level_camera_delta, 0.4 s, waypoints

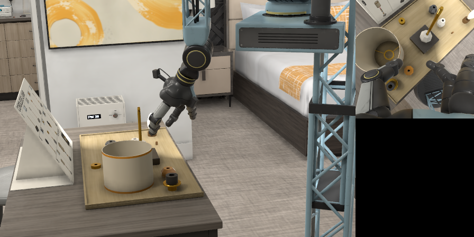R -65 510 1677, -41 85 32, 56 -4 82, 59, tips 0 -42 176, 30 122 159, 0 40 178, -30 125 157. Camera 683, -1 28 96, 100 3 0

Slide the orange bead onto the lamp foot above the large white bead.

R517549473491489491501t500499500i500503497m500500500r500500500
